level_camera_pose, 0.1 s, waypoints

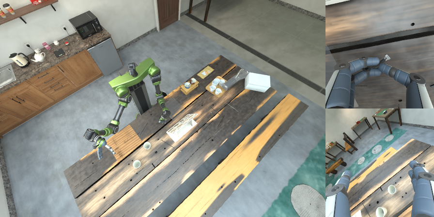R -548 1175 175, 37 51 -78, -91 37 -19, 126, tips 0 -75 146, 12 74 147, -12 74 147. L -111 1803 718, 0 100 0, -91 0 -42, 0, tips 0 7 130, 12 -9 132, -12 -3 130. Base. Camera 1850, -6 89 46, 100 6 0
R363794294537551422409537481126t500500500i500500500m500500500 L472951429500600500409500458000t500500500i500500500m500500500 B500500500

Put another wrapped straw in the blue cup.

L472947429500600500409500458000t500496498i500504497m500501499 B500501499
